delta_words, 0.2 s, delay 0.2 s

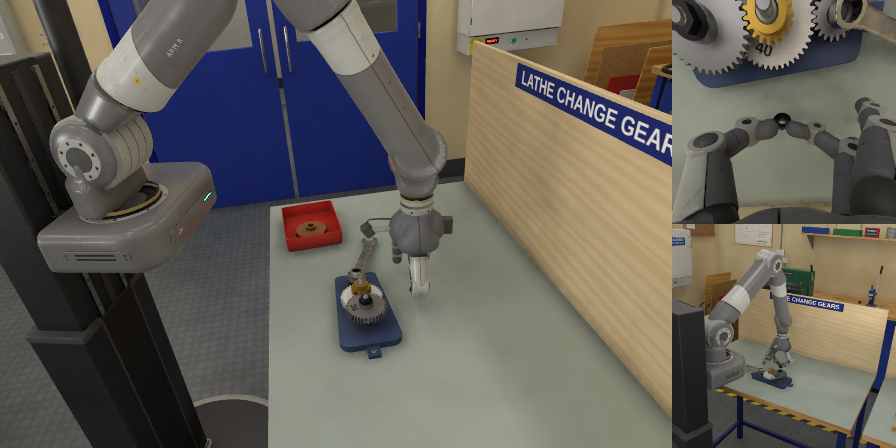R 111 575 708, 0 100 0, 4 0 100, 9, tips 0 -20 158, 30 100 174, 0 13 160, -30 104 172. Base. Camera 619, -4 51 86, 100 9 0

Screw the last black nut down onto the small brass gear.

R left 19 up 54 near 1 ccw 11 close 9t500504498i500497501m500493497r500492503
